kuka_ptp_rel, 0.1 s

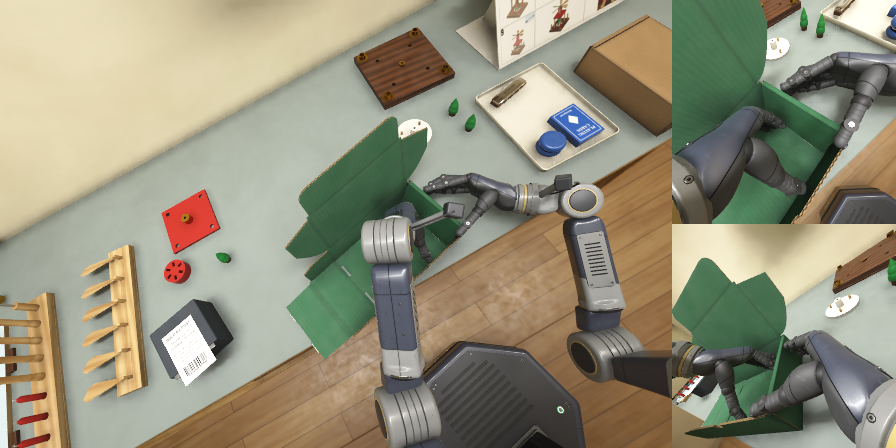R joints 8 16 20 96 68 -74 16, 537 -171 865, 21 95 -21, 98 -21 2, 96, tips 32 -13 122, 21 104 125, 4 106 125, -13 107 122, -28 104 102. L joints -16 58 -18 64 29 -95 19, 534 -100 838, -37 -17 -91, -85 45 26, 94, tips 15 8 123, 21 -96 127, 4 -106 125, -13 -107 121, -29 -105 102. Torso joints 441. Base. Camera 413 84 1484, 38 -9 -92, -62 -77 -18

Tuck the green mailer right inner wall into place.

R: PTP_REL {A1 0.01, A2 -0.05, A3 0.01, A4 0.10, A5 0.04, A6 -0.03, A7 0.02}
L: PTP_REL {A1 -0.01, A2 -0.04, A3 -0.01, A4 0.15, A5 -0.03, A6 -0.07, A7 0.06}
L: GRIP(96.0)
L: SET_index({index_x 0.1, index_y -2.1, index_z -0.9})
L: SET_ring({ring_x 0.9, ring_y -0.1, ring_z -0.5})
